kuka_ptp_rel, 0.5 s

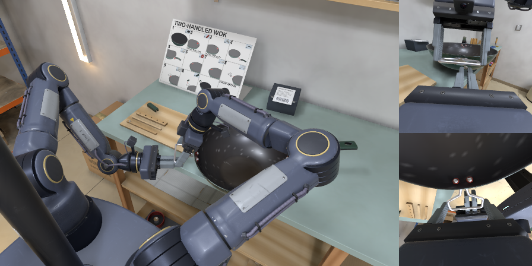R joints 20 63 65 98 -50 68 -58, 410 20 99, -22 38 -90, -86 -50 0, 84. L joints 39 67 22 131 106 55 -33, 397 15 65, 52 -86 -1, -86 -52 0, 7. Torso joints 529. Base. Camera -97 -351 746, 64 38 -67, 51 -86 0

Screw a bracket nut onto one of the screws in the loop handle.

R: PTP_REL {A1 0.07, A2 -0.04, A3 0.03, A4 -0.09, A5 0.07, A6 0.11, A7 -0.14}
R: GRIP(78.4)
L: PTP_REL {A1 -1.49, A2 0.61, A3 0.66, A4 -0.77, A5 2.18, A6 -0.56, A7 -0.70}
L: GRIP(4.9)
